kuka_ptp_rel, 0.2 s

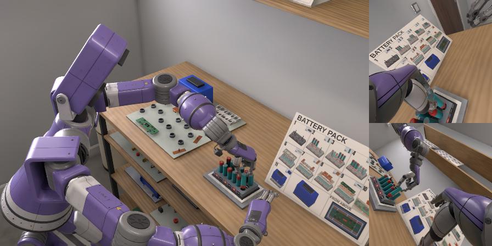R joints 111 54 -110 63 19 47 50, 657 -246 151, 56 48 -68, 21 71 68, 96, tips 15 -12 123, 21 106 124, 4 106 125, -13 107 122. L joints 116 15 -97 77 57 -66 68, 637 -18 113, 1 0 -100, -100 6 -1, 6, tips 15 -31 124, 16 -60 126, 7 -45 65, -11 -42 57. Torso joints 438. Base. Camera 367 -1087 1105, 4 82 -57, 100 -8 -3

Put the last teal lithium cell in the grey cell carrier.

L: PTP_REL {A1 -0.50, A2 0.79, A3 -0.49, A4 2.02, A5 -2.59, A6 0.55, A7 2.36}
L: GRIP(0.0)
